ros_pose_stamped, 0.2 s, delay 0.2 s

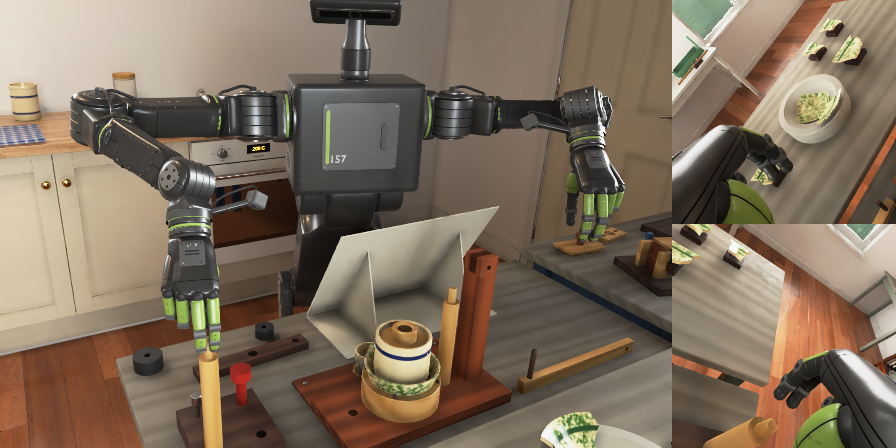R 532 -321 1015, 0 0 -100, 100 5 0, 46, tips 15 16 124, 24 77 125, 6 77 125, -10 40 66, -22 39 59. L 410 335 1099, 0 0 -100, -99 14 0, 54, tips 15 -12 124, 24 -81 126, 6 -82 125, -10 -40 66, -22 -39 60. Base. Camera 1284 -286 1483, -91 18 -37, 19 98 3
right_pose: {position: {x: 0.5320, y: -0.3206, z: 1.0146}, orientation: {x: 0.690, y: 0.724, z: -0.001, w: 0.001}}
right_gripper: {position: 0.0463}
right_thumb: {thumb_x: 0.0152, thumb_y: 0.0158, thumb_z: 0.1242}
right_index: {index_x: 0.0236, index_y: 0.0768, index_z: 0.1253}
right_middle: {middle_x: 0.0060, middle_y: 0.0774, middle_z: 0.1255}
right_ring: {ring_x: -0.0097, ring_y: 0.0400, ring_z: 0.0661}
right_little: {little_x: -0.0215, little_y: 0.0391, little_z: 0.0595}
left_pose: {position: {x: 0.4102, y: 0.3354, z: 1.0987}, orientation: {x: -0.656, y: 0.755, z: -0.001, w: 0.000}}
left_gripper: {position: 0.0545}
left_thumb: {thumb_x: 0.0147, thumb_y: -0.0121, thumb_z: 0.1243}
left_index: {index_x: 0.0236, index_y: -0.0815, index_z: 0.1256}
left_middle: {middle_x: 0.0059, middle_y: -0.0817, middle_z: 0.1253}
left_ring: {ring_x: -0.0098, ring_y: -0.0399, ring_z: 0.0658}
left_little: {little_x: -0.0215, little_y: -0.0387, little_z: 0.0600}
base: {forward: 0.0000, left: 0.0000, turn_left: 0.000}

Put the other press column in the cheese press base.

right_pose: {position: {x: 0.5323, y: -0.3187, z: 0.9770}, orientation: {x: 0.690, y: 0.724, z: -0.001, w: 0.001}}
right_gripper: {position: 0.0462}
right_thumb: {thumb_x: 0.0152, thumb_y: 0.0155, thumb_z: 0.1242}
right_index: {index_x: 0.0236, index_y: 0.0769, index_z: 0.1253}
right_middle: {middle_x: 0.0060, middle_y: 0.0773, middle_z: 0.1255}
right_ring: {ring_x: -0.0097, ring_y: 0.0400, ring_z: 0.0662}
right_little: {little_x: -0.0210, little_y: 0.0394, little_z: 0.0586}
left_pose: {position: {x: 0.4101, y: 0.3353, z: 1.0986}, orientation: {x: -0.656, y: 0.755, z: -0.001, w: 0.000}}
left_gripper: {position: 0.0544}
left_thumb: {thumb_x: 0.0151, thumb_y: -0.0119, thumb_z: 0.1243}
left_index: {index_x: 0.0234, index_y: -0.0817, index_z: 0.1256}
left_little: {little_x: -0.0213, little_y: -0.0386, little_z: 0.0600}
